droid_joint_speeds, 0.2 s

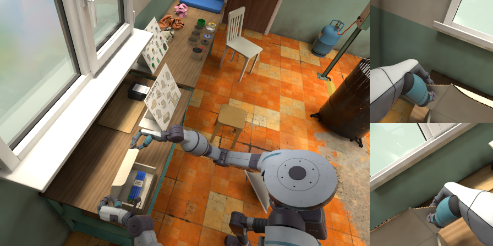R joints 69 23 -13 108 32 -62 75, 894 -138 180, 44 78 -45, 88 -47 4, 0, tips 21 48 153, 29 65 155, 6 69 154. L joints 117 57 -82 110 37 -48 120, 884 173 182, 43 -65 -63, -85 -53 -4, 0, tips 21 -46 152, 30 -64 153, 6 -68 155. Torso joints 268. Base. Camera 565 531 1328, 7 -64 -77, -95 -27 13

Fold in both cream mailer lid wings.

[-0.16, -0.30, 0.01, 0.30, -1.04, -0.31, 0.61, 1.00, 0.000, 0.000, 0.000, 0.000, 0.000, 0.000, 0.000, 0.000, 0.000, -0.16, -0.14, 0.13, 0.19, -0.54, -0.62, 0.69, 1.00, 0.001, -0.009, -0.001, 0.000, 0.006, 0.000, 0.004, 0.009, 0.001, 0.000, 0.000, 0.000, 0.00]
